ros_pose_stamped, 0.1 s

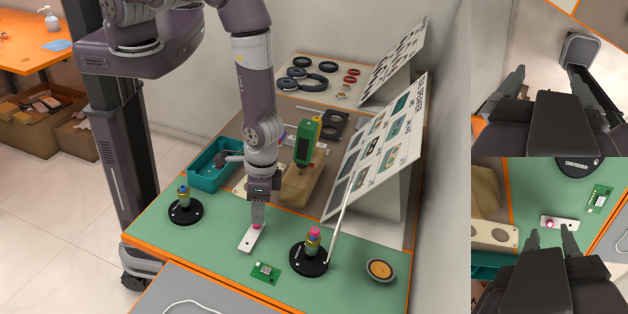R 402 -398 871, 0 0 -100, 10 -100 0, 44. L 184 399 1052, 0 0 -100, 0 -100 0, 94. Base. Camera 461 -959 1462, -15 77 -61, 98 20 0
right_pose: {position: {x: 0.4024, y: -0.3985, z: 0.8711}, orientation: {x: 0.999, y: 0.048, z: 0.001, w: 0.001}}
right_gripper: {position: 0.0443}
left_pose: {position: {x: 0.1836, y: 0.3993, z: 1.0523}, orientation: {x: -1.000, y: 0.000, z: 0.001, w: 0.001}}
left_gripper: {position: 0.0940}
base: {forward: 0.0000, left: 0.0000, turn_left: 0.000}

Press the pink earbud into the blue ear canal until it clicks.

right_pose: {position: {x: 0.4031, y: -0.3987, z: 0.8602}, orientation: {x: 0.999, y: 0.054, z: 0.003, w: 0.001}}
left_pose: {position: {x: 0.1828, y: 0.3992, z: 1.0524}, orientation: {x: -1.000, y: 0.000, z: 0.001, w: 0.000}}
base: {forward: -0.0002, left: 0.0000, turn_left: 0.000}
